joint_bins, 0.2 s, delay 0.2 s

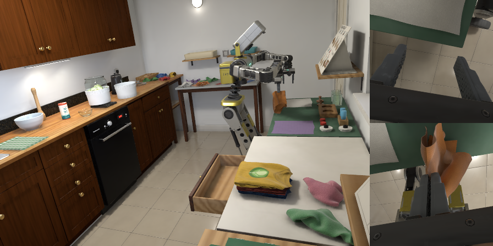R joints 81 38 -81 124 87 -91 83, 337 -87 970, -1 9 -100, 3 -100 -9, 2. L joints 88 76 -93 114 97 -79 -53, 379 304 949, 0 -21 -98, -100 -1 0, 66. Torso joints 426. Base. Camera 567 -2294 1501, -41 86 -31, 91 39 -14

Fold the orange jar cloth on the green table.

122 129 129 132 123 136 130 0 128 128 128 128 128 128 128 153 128 128 128 128
